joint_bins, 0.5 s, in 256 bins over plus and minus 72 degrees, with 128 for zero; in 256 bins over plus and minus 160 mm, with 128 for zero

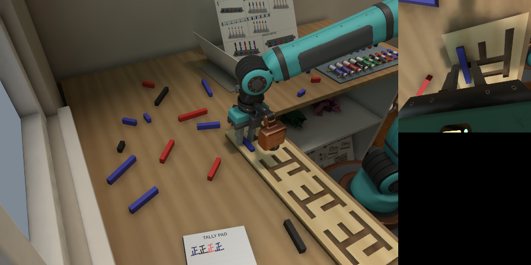R joints -47 -2 115 0 67 -112, 437 400 35, 0 0 -100, -35 -94 0, 30. Base. Camera 92 987 644, 51 -56 -66, -74 -67 -1

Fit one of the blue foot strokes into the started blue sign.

136 129 118 128 138 123 69 128 128 128
